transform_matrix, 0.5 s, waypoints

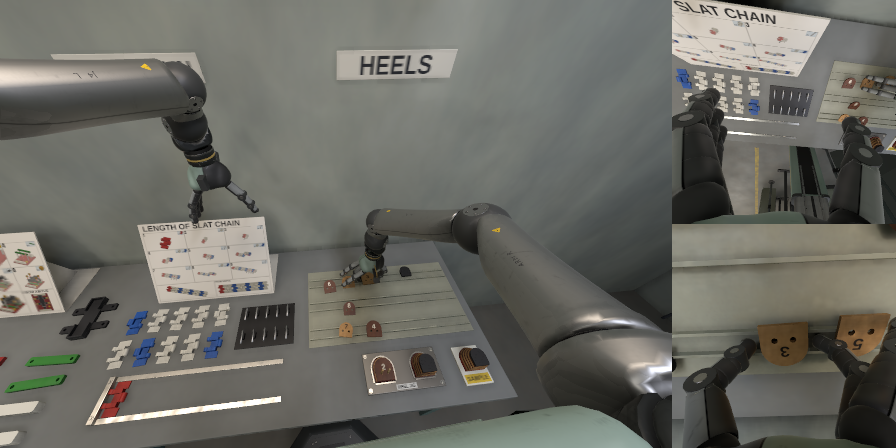R 606 -207 824, 0 1 -100, 0 100 1, 61, tips 0 -40 145, 23 103 129, 0 39 146, -23 102 129. L 640 221 1197, 0 0 -100, 0 -100 0, 126, tips 0 76 145, 23 -74 147, 0 -74 147, -23 -74 147. Base. Camera 139 -11 1593, 71 -10 -69, -14 -99 0
right matrix: -1.000 -0.002 0.001 0.606 -0.002 1.000 0.008 -0.207 -0.001 0.008 -1.000 0.824; gripper: 0.061; thumb: 0.000 -0.040 0.145; index: 0.023 0.103 0.129; middle: 0.000 0.039 0.146; ring: -0.023 0.102 0.129
left matrix: 1.000 0.000 -0.002 0.640 0.000 -1.000 0.000 0.221 -0.002 0.000 -1.000 1.197; gripper: 0.126; thumb: 0.000 0.076 0.145; index: 0.023 -0.074 0.147; middle: 0.000 -0.074 0.147; ring: -0.023 -0.074 0.147
base: 0.000 0.000 0.000

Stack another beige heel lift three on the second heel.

right matrix: -1.000 0.005 0.007 0.607 0.005 1.000 0.008 -0.207 -0.007 0.008 -1.000 0.824; gripper: 0.052; thumb: 0.000 -0.035 0.145; index: 0.023 0.102 0.129; middle: 0.000 0.034 0.146; ring: -0.023 0.101 0.130
left matrix: 1.000 0.000 -0.001 0.640 0.000 -1.000 0.000 0.221 -0.001 0.000 -1.000 1.197
